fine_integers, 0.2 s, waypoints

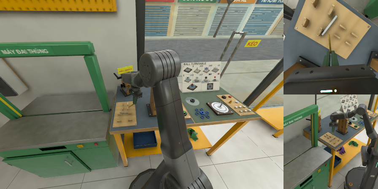R 237 525 61, -13 0 -99, 0 100 0, 5. Base. Head 47 38. Camera -111 66 589, 54 58 -61, 73 -68 0
23732,52539,6149,-68,-30085,8,486,0,0,0,8224,6588

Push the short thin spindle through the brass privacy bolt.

23824,51564,6694,4396,-29930,368,0,-25,20,-1,8217,6587
